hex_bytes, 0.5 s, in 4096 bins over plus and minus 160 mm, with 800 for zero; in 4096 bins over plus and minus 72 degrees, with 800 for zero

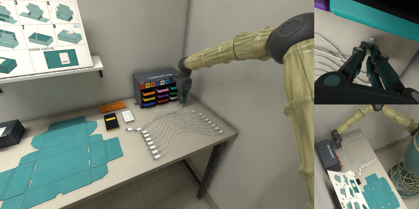R 161 481 764, 0 100 0, 91 0 41, 11. Base. Camera 531, 0 56 83, 100 0 0

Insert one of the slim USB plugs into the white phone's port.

8207ED7F9800800800FFF800800800
